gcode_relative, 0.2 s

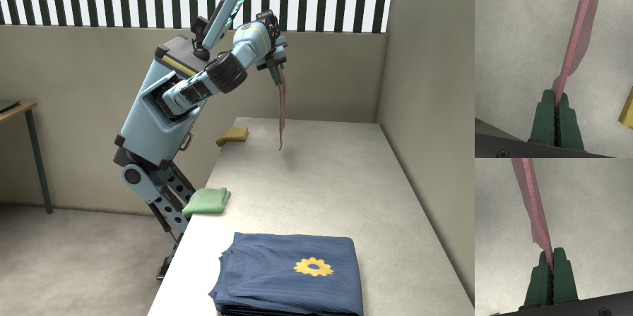R 443 -118 1169, 33 20 -92, 94 0 34, 3. L 446 154 1168, 35 -13 -93, -94 0 -35, 3. Base. Camera 473 -1651 1540, -11 90 -41, 99 12 0

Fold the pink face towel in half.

T1 G91 G1 X0.0 Y0.0 Z0.0 A0.0 B0.0 C0.0 S0.0
T2 G91 G1 X-0.3 Y0.2 Z0.0 A0.0 B0.0 C0.0 S0.0
M100 (base) -31.4 -21.4 0.0
